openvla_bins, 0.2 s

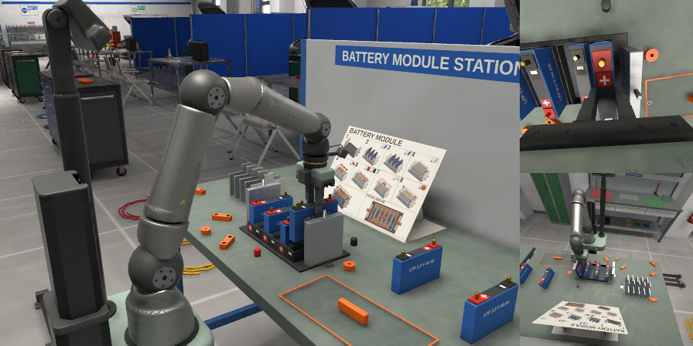R 149 94 1282, 2 95 31, 52 25 -82, 27. Base. Camera 634, -2 -95 -31

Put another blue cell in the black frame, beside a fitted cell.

128 134 130 128 128 128 1 128 128 128
